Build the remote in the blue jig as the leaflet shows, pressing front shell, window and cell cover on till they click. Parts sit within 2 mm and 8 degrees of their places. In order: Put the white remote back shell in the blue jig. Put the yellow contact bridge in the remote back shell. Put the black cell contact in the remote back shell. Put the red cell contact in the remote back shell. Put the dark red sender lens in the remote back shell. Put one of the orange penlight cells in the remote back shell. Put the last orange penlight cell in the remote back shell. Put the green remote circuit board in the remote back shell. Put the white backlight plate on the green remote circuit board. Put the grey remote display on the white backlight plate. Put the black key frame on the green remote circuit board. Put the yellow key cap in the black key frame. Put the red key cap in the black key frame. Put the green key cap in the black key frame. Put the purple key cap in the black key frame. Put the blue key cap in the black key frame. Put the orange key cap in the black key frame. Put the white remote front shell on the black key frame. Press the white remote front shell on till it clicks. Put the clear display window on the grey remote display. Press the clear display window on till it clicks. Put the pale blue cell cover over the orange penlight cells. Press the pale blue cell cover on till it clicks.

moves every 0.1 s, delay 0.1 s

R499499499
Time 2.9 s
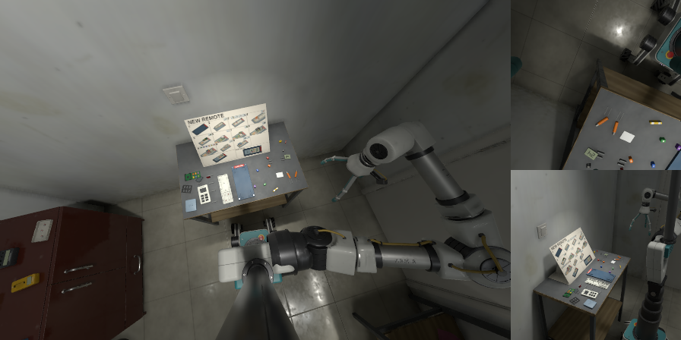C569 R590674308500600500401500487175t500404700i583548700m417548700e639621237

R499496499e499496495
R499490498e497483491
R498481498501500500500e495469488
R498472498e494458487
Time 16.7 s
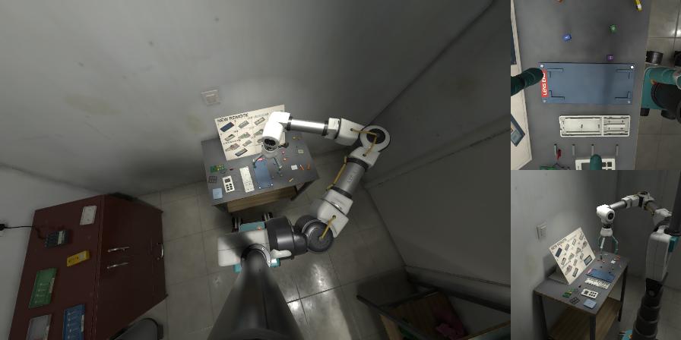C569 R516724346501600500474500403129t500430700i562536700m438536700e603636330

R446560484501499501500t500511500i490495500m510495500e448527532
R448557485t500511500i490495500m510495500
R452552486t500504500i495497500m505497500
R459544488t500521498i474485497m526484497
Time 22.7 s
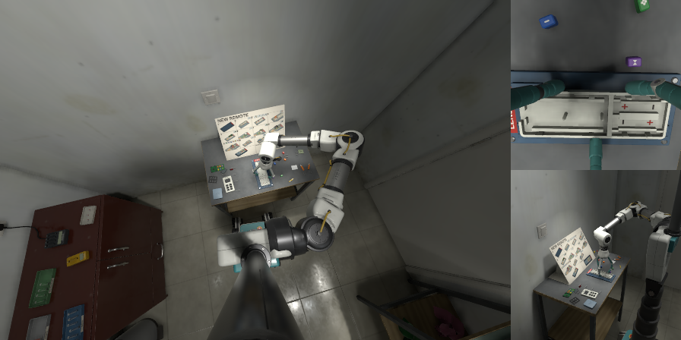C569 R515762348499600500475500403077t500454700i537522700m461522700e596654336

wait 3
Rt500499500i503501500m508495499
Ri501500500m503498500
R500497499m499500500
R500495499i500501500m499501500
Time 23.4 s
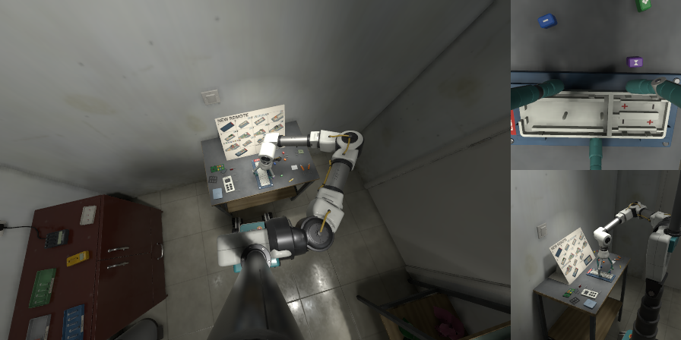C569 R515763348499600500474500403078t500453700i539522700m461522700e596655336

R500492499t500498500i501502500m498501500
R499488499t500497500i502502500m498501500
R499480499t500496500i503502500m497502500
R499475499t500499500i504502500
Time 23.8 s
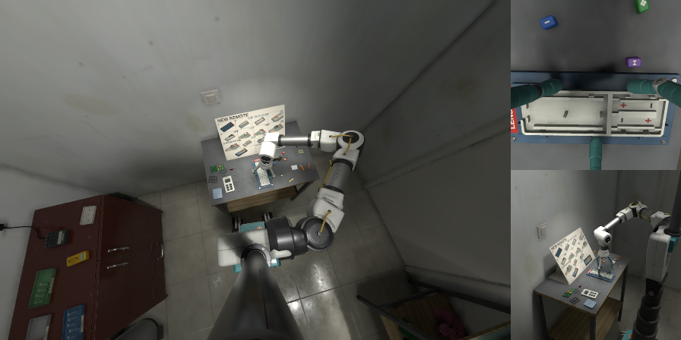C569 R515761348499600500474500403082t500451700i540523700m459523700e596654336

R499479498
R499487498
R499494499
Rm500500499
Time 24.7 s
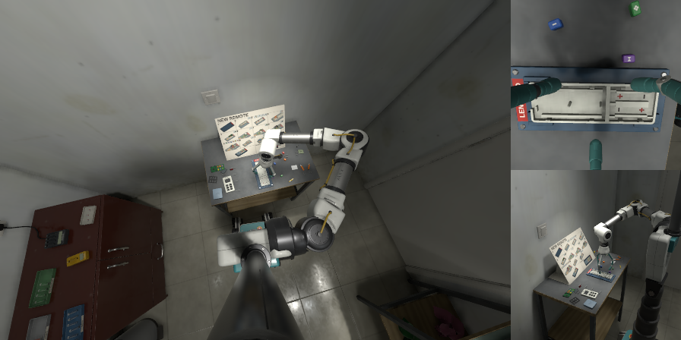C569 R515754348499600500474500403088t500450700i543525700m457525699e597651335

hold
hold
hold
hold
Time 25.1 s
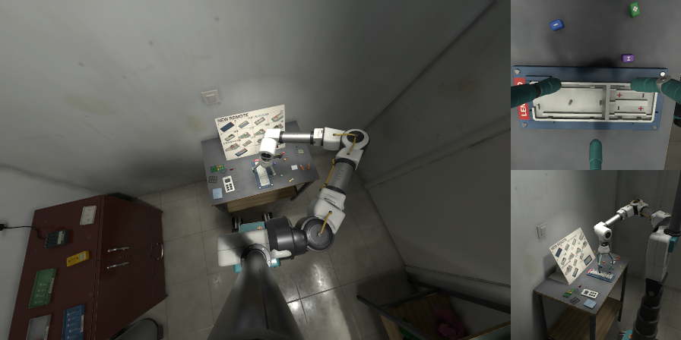C569 R515753348499600500474500403088t500450700i543525700m457525699e598650335

Rt500497501i502501501m498502501
Rt500486502i512507502m488507502
Rt500471502i525514502m474515502
Rt500463499i533519499m467519499
Rt500471497i526515497m474515497
Rm487508498
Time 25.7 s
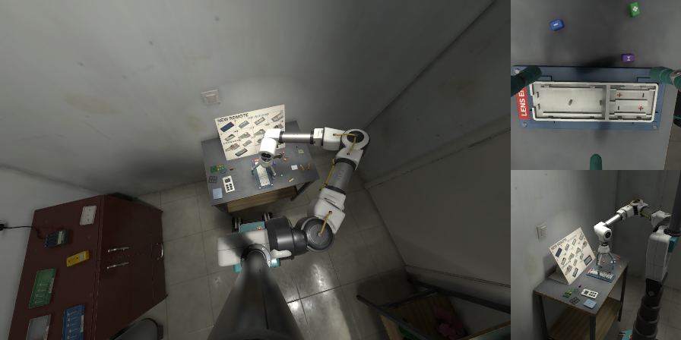C569 R515753348499600500474500403150t500418702i570540702m430541702e598650335

hold
Rm499500500
hold
R501499498500496499500t500506500i495497500m505497500
R504500497500491499500t500512500i490494500m510494500e506497497
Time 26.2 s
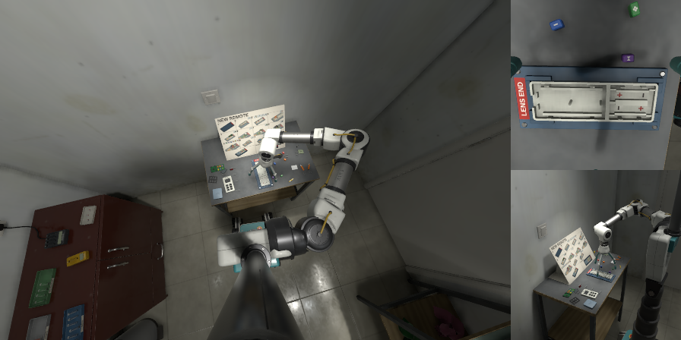C569 R515753348499600500474500403175t500404699i583548699m416548699e598650335

R511500495500481500500t500512500i489494500m510494500e510496493
R519500492500468500500t500512500i490494500m510494500
R527500489500456500500t500512500i490494500m510494500
R532500488501448500500t500512500i490494500m510494500
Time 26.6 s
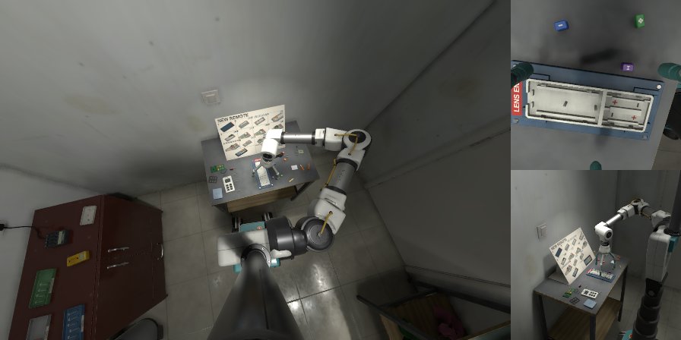C569 R518754347500600500492500400150t500419699i570541699m429541700e600649334

R534500487501444500500t500512500i490494500m510494500
R534500486500442500500t500512500i489494500m510494500e532496474
R534500486500441499500t500512500i489494500m510494500
R534500487500441499500t500512500i489494500m510494500
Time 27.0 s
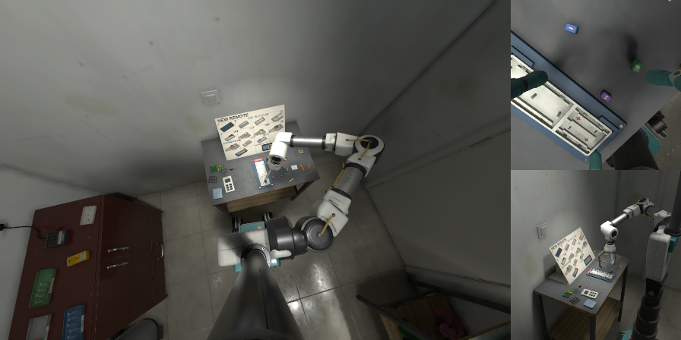C569 R530754343500600500556500417113t500438699i554531699m444532700e612648325

R535501487500441500500t500512500i489494500m510494500
R535501486500441500500t500512500i490494500m511494500
R535501486500441500500t500512493i490494495m511494500e532500465
R534500486500441499500t500512482i490494485m511494489e529501465
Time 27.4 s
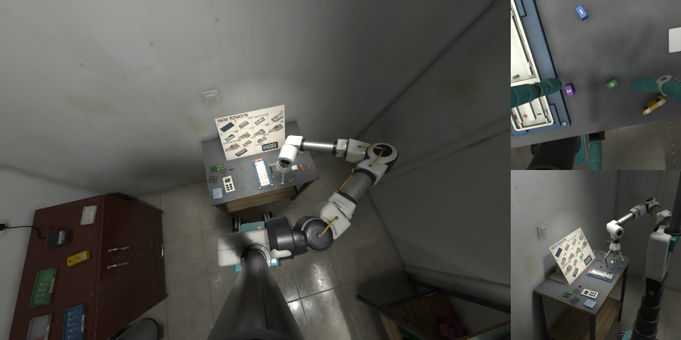C569 R540755339499600500592501460085t500452699i542525699m456525700e619649318

R533500487500443499500t500512472i490494476m511494478e527501465
R530500488500447500500t500511477i490494475m510494471e526507462
R527500489500453500500t500511488i491495484m508495480e524510463
R522500491500461500500t500510497i492495494m508496491
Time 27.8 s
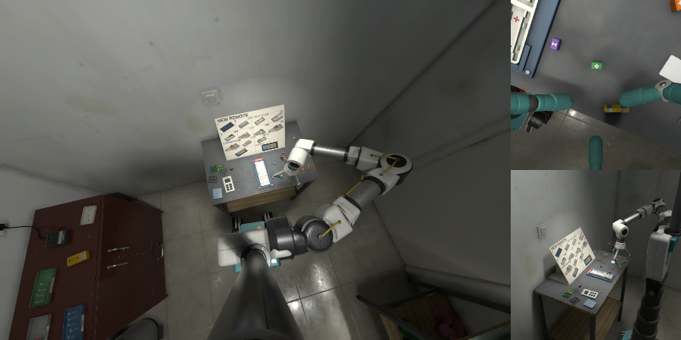C569 R551755336500600500598500522048t500470671i526515674m473515677e628649307

R517500493500470499500t500511500i492495499m508496498
R512499495500479499500t500505500i495497500m510495500
R507499496500487499500t500505500i495498500m504497500
R503499497500493500500i496498500m504498500
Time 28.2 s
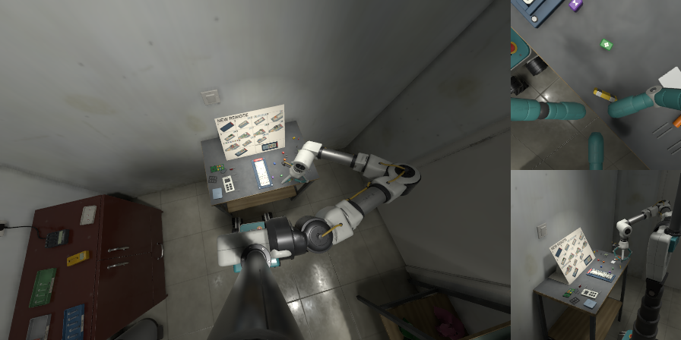C569 R557755333500600500583500556024t500483668i516509668m484510668e632651299

Rt500507496i492496496m506496496
R499499499t500501500i499499500m502499500
Rt500498501i501500501
Rt500497502
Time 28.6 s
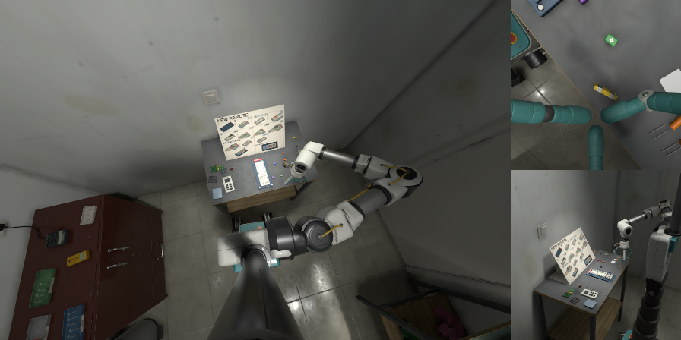C569 R558755333500600500579500561013t500487667i511507666m489506666e633651297

hold
R498503499
R496511500
R494522501500499500500
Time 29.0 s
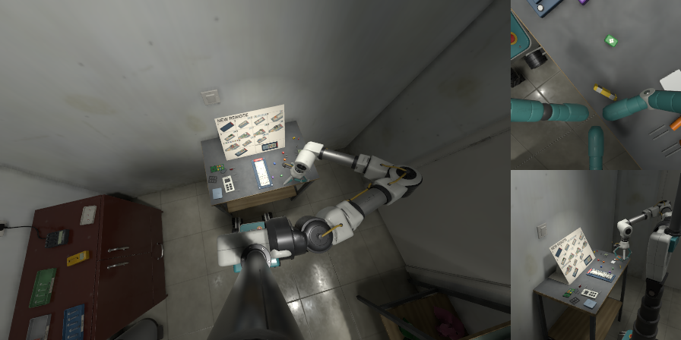C569 R558756333500600500579500561016t500485667i512507667m488507667e633651298

R492532502
R492534501
R494530500500499500500
R496522499
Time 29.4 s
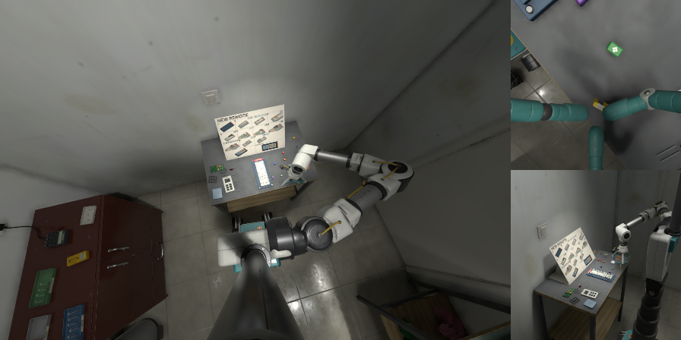C569 R556765334500600500579501562016t500485667i512507667m488507667e630653303

R498515499
R499509499
hold
hold
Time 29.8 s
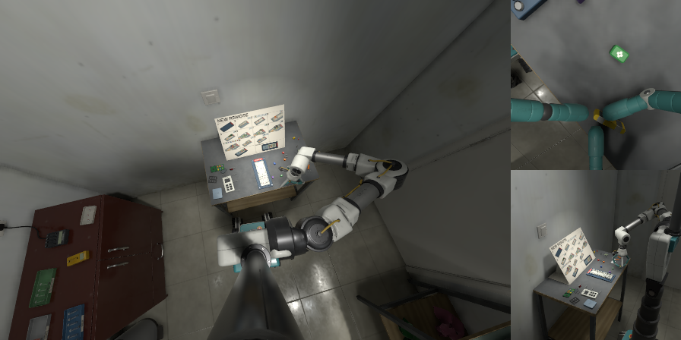C569 R555771334500600500578501562016t500485667i512507667m488507667e628655306

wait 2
Rt500505500i496498500m504497500
hold
Rt500505500i496498500m504498500
Rt500505500i496498500m505498500
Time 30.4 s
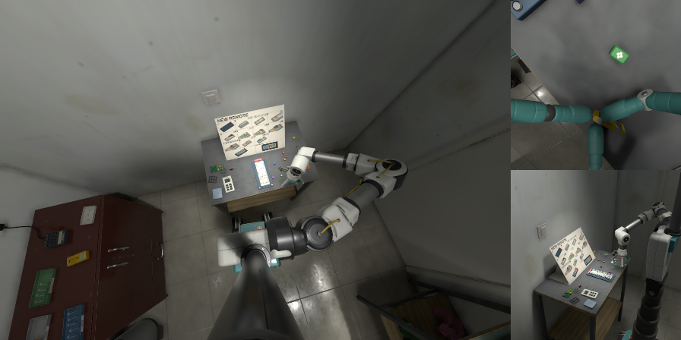C569 R555771334500600500578501562008t500490668i509505667m491505668e628656306

Rt500505500i499500500m501500500
Rt500505500i500500499
Rt500501499i496498498m504499498
R500499500t500501498i495497497m506497497
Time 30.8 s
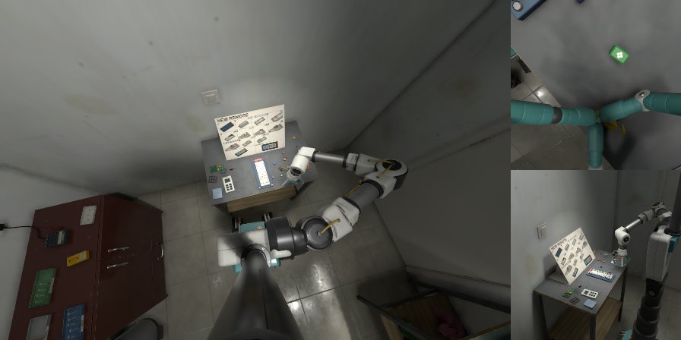C569 R555771334500600500578501562003t500495668i509505668m492505668e628656306

Rm505497497
hold
hold
R499499499
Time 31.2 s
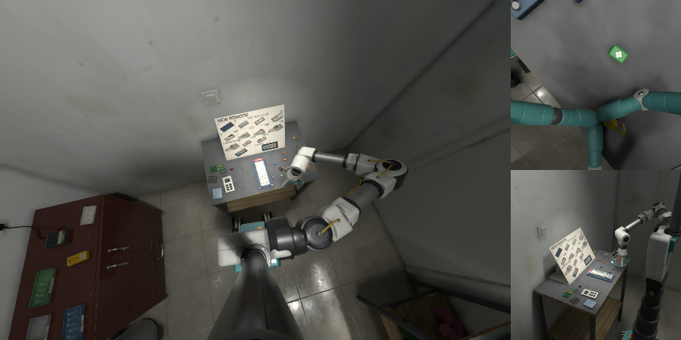C569 R556771334500600500578501562002t500495666i509503667m492503668e628656306

hold
R499495499
R499488499
R498480499
R496473498e505490492
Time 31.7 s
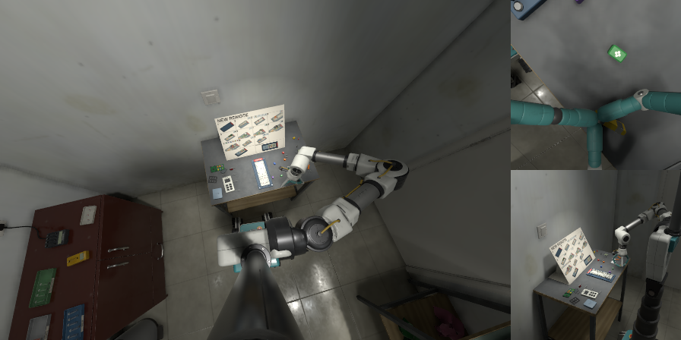C569 R555768334499600500578501562002t500495666i509503667m492503668e629655305

R483472496500504499500
R462476493500511499500
R441484491500517499500
R426491489500521500500e449498560
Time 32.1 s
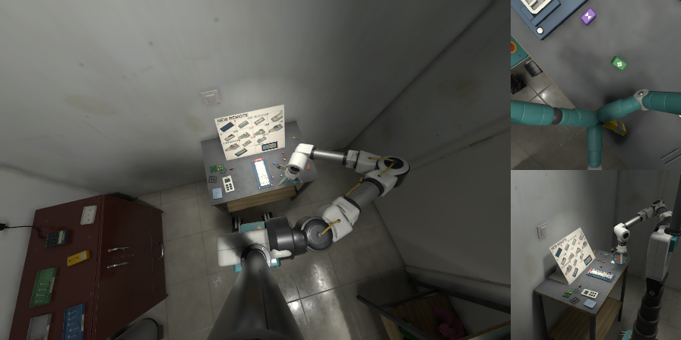C569 R549762333500600500582500557002t500495666i509503667m492503668e627653308

R421495488500522500500
R422497487500522500500
R431502488500520500500
R444507490500517501500
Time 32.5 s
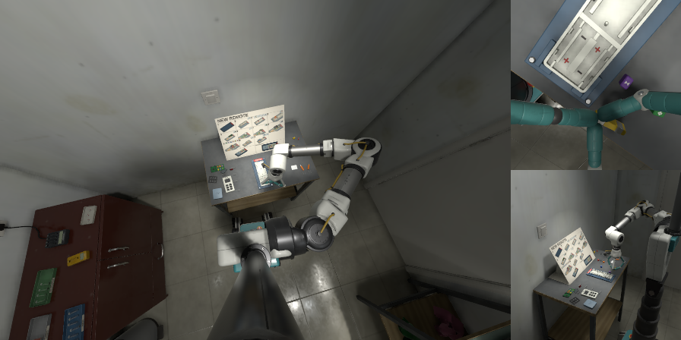C569 R525760330501600500593499536002t500495666i509503667m492503668e609653328

R461511493500512501500
R479513495
R491511497
R497507498
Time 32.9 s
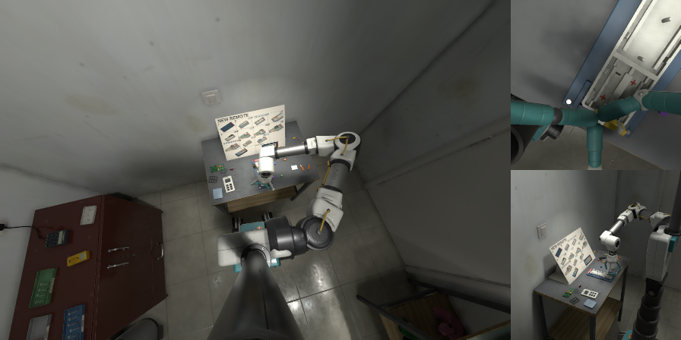C569 R514764328500600499597500524002t500495666i509503667m492503668e595657337

hold
hold
hold
R498500500
R498502500500500501500
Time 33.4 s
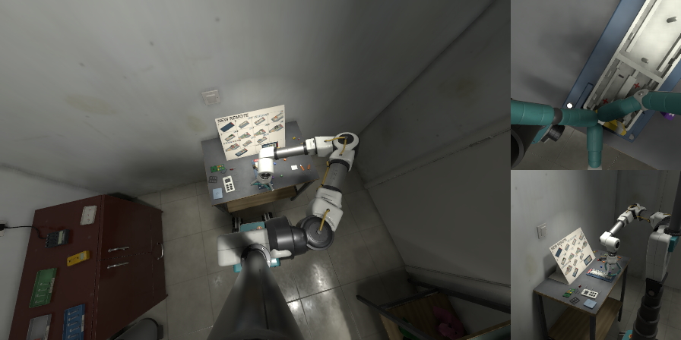C569 R513766328500600500597500524002t500495666i509503667m492503668e594659337

R498504500
R498505499
R499505499
hold
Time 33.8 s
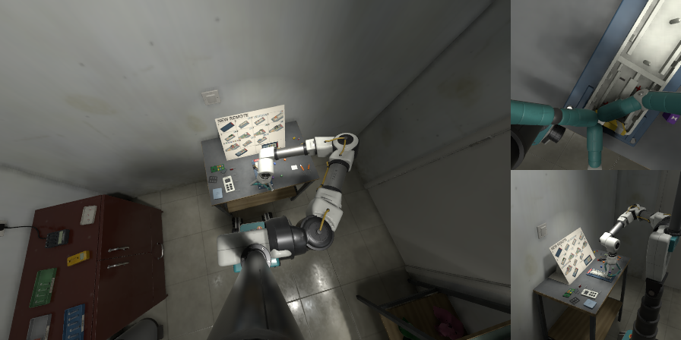C569 R513767328499600499597501524002t500495666i509503667m492503668e594660337

R499502499
hold
hold
hold
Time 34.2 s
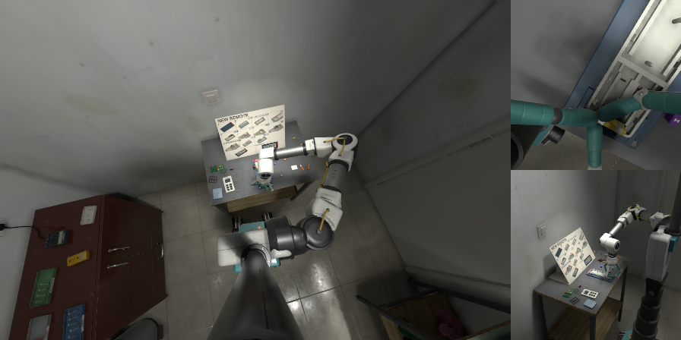C569 R513768328499600499597501524002t500495666i509503667m492503668e594660337

R499498499i496499498m504499498
Ri499500500m501500500
R499496499t500499500i501500500m499500500
R499495499t500498500i501501500m499501500
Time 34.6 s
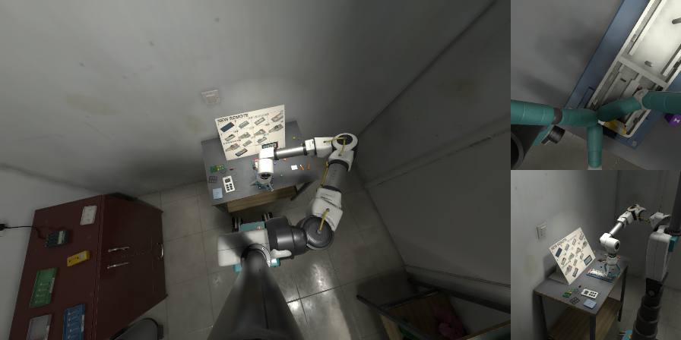C569 R513768328499600499597501524003t500495666i509503668m492504668e594660337

R499492499t500496500i502502500m498501500
R500490499t500495501m498502500e503491499
R502489498t500496501i500501500e506492497
R504489497t500497501e509491496
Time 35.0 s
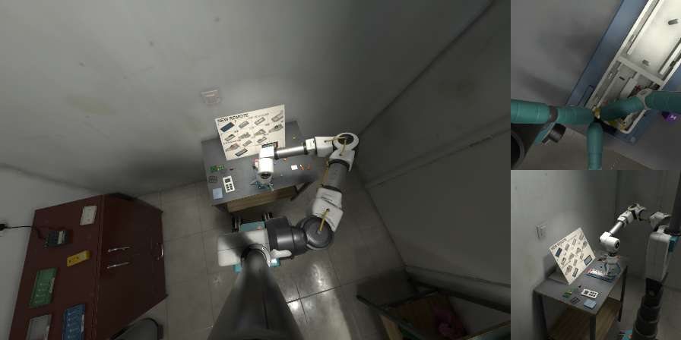C569 R513765328499600500597501524009t500490667i511505668m490505668e594659337

R508489496
R511491495m500500499
R509493496
hold
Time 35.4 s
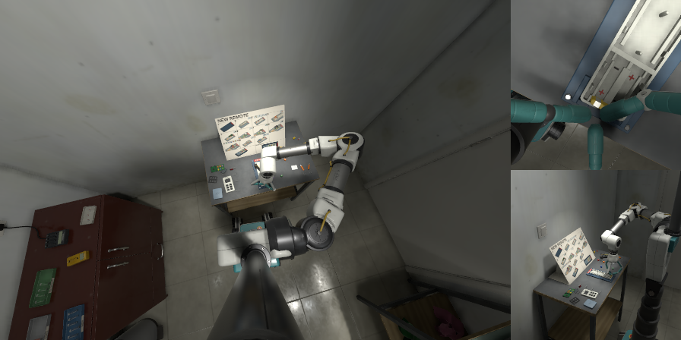C569 R516762327499600500597501524010t500488668i510505668m490505668e597656336

hold
hold
hold
R500494499
R500488499
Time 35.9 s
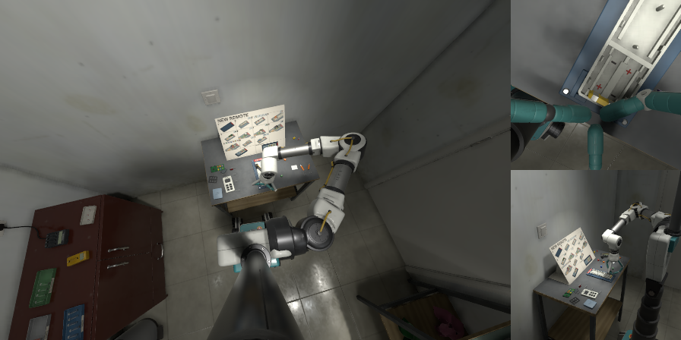C569 R516762327499600499597501524010t500488668i510505668m490505667e599655335

R499482499501500499500
R499479499
R499480499
R499485499
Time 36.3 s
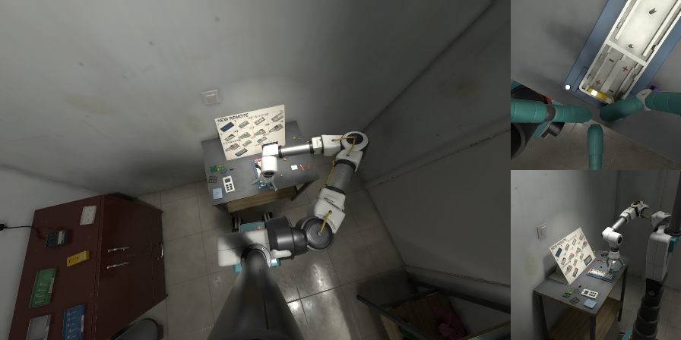C569 R517756327500600500597500524010t500488668i510505668m490505667e599653335

R499491499
R499495499
hold
hold
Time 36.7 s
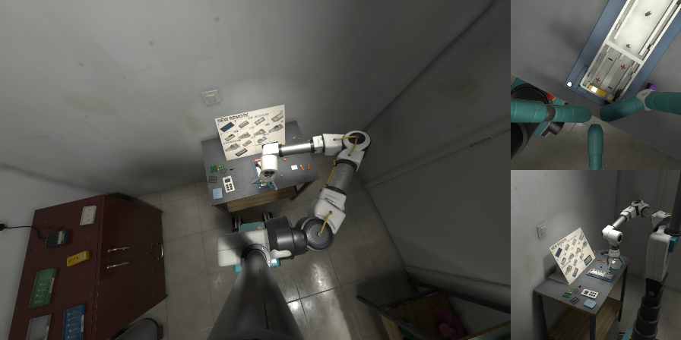C569 R516754327500600500597500524010t500488668i510505668m490505667e600651334

hold
Rm500501501
Rt500490511i508505511m492505511
Rt500464527i530518527m470517527
Rt500436530i555532530m445532530
Rt500438517i560535517m441534517
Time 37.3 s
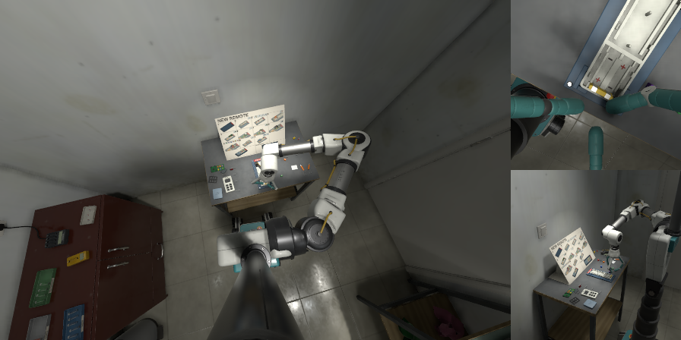C569 R516754327500600500597500524041t500472684i523513683m477513683e599651334

Ri538522503m462522503
Rt500482498i516509498m484510498
hold
hold
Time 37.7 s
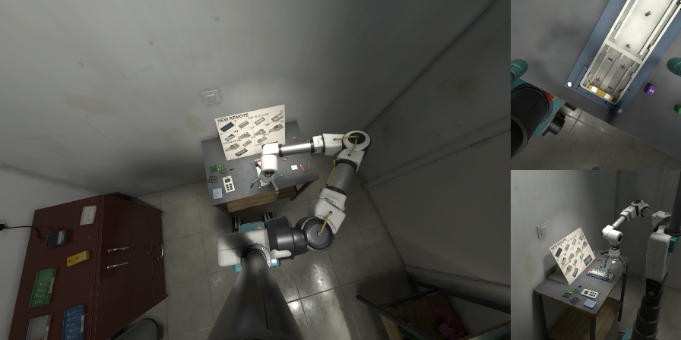C569 R516754327500600500597500524174t500408700i582547700m418547700e599651334

R505499504500505500500t500503500i498499500m502498500
R514499512500511500500t500510500i493496500m507495500
R528500525500521500500t500512500i490494500m510494500
R541500537500531500500t500512500i491495500m510494500e540500469
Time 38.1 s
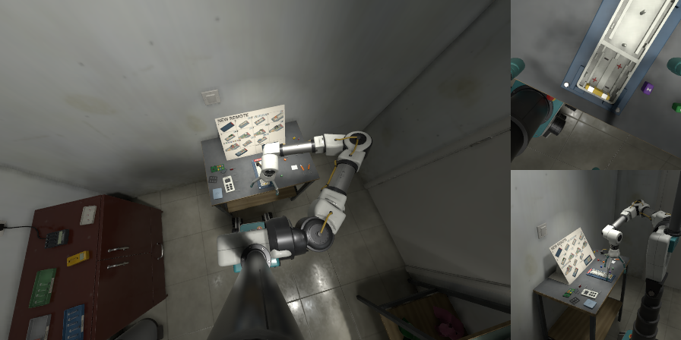C569 R518754328500600500598500520169t500410700i579546700m421546700e602651333

R551501546500539500500t500512500i491495500m510494500e543499464
R557501552500543500500t500512500i491495500m510495500
R558501556500545500500t500512500i491495500m510495500
R556500559501545499500t500512500i491495500m510494500
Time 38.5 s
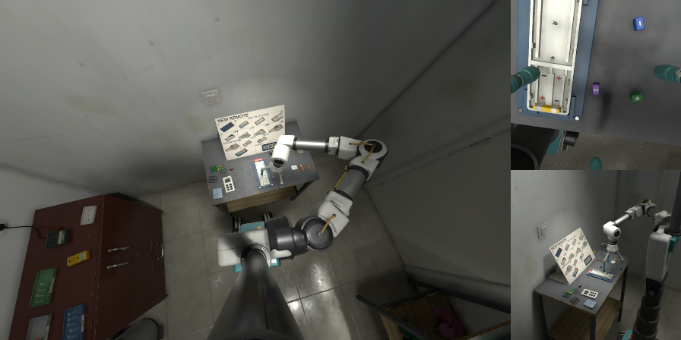C569 R535755344500600500597500476133t500429699i565537700m437537700e617652321

R553500562501544499500t500512500i491495500m510494500
R549500565501543499500t500512500i491495500m510494500
R546500568501543500500t500512500i491495500m510494500e502501498
R543500568501543500500t500512500i490494500m510494500
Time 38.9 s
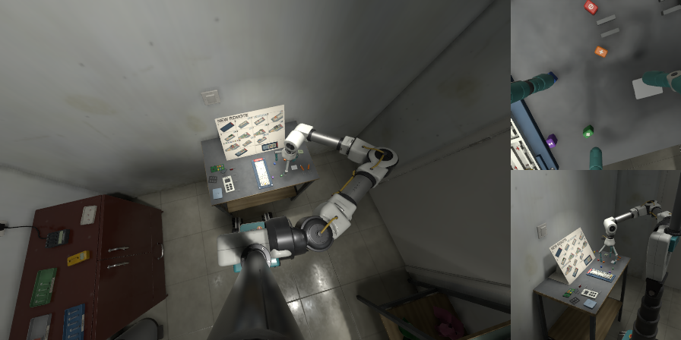C569 R550755362500600500578500437107t500443700i554531700m448530700e620653316

R540499566501540500500t500512500i490494500m510494500
R536499561501537499500t500512500i490494500m510494500
R531499552501532499500t500512500i490494500m510494500
R525499542501526499500t500512500i490494500m510494500
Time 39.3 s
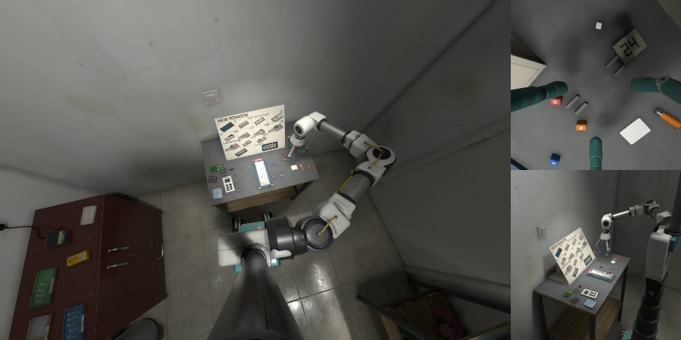C569 R563755383500600500542500409076t500459700i542524700m461522700e618653319

R518499530501519500500t500512500i489494500m511494500
R512498520501512500500t500512500i489494500m511494500
R507498511501507500500t500512500i489494500m511494500
Rt500505500i489493500m511494500
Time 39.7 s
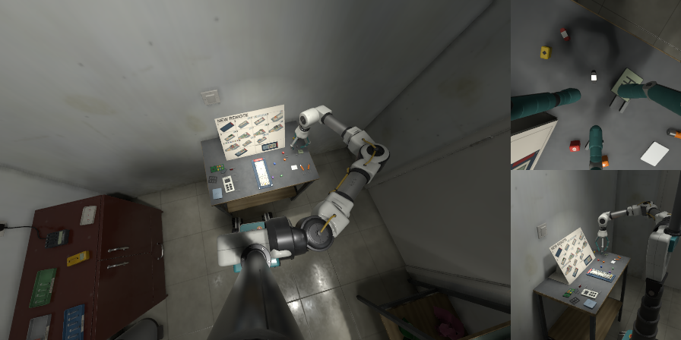C569 R570755395500600500519500402044t500476700i528516700m475515700e614654322

Rt500505500i489493500m509495500
Rt500504500i495497500m505497500
Ri495497500m503498500
Rt500509497i488494496m512493496
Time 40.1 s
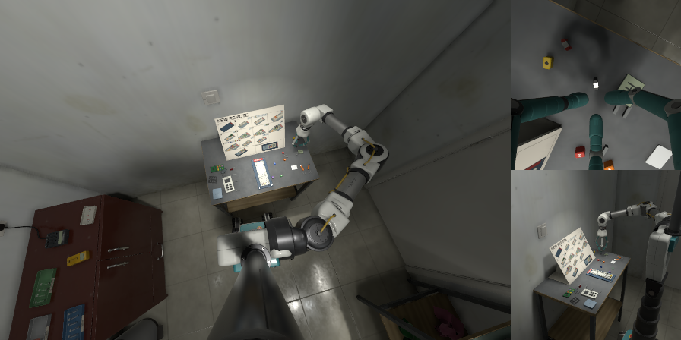C569 R571755396500600500516500401020t500485700i515508700m486508700e614654322

R499499499500499500500t500500499i497499500m501499500
R501504500500496500500t500497501
R503509502500492500500m494503502
R505515503500490500500t500499501i502501500
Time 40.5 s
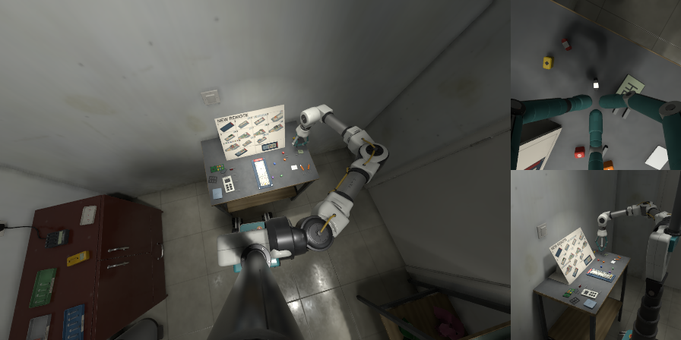C569 R571756396500600500517500401012t500487699i510506699m490506699e614655322

R505518503500490500500
R504517502500493499500
R501514500
R500511499
